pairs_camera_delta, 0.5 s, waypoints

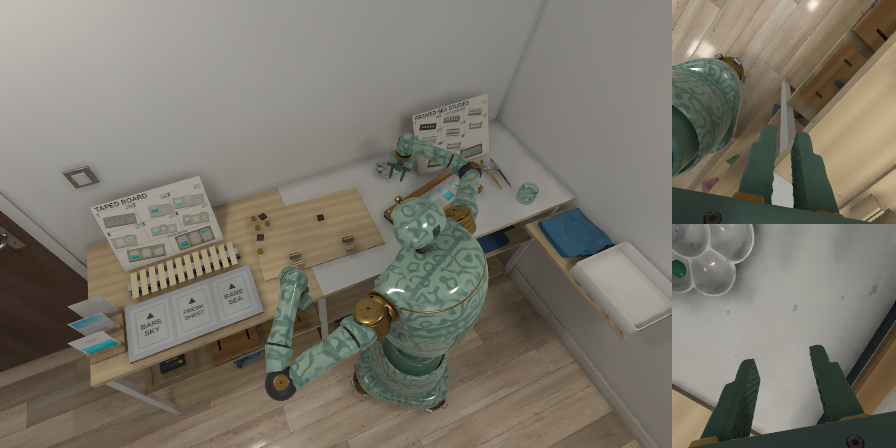R 282 -221 1737, -9 60 79, 94 31 -13, 41. L -131 293 1308, 1 58 82, -75 -54 39, 14. Base. Camera 1382, -1 -58 -82

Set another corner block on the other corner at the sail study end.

R: position x=-182 y=+60 z=-33 rotation rx=+2.9 ry=-9.1 rz=-9.9 | L: position x=+0 y=+0 z=+0 rotation rx=+0.0 ry=+0.0 rz=+0.0 | base forward=+0 left=+0 turn_left=+0.0
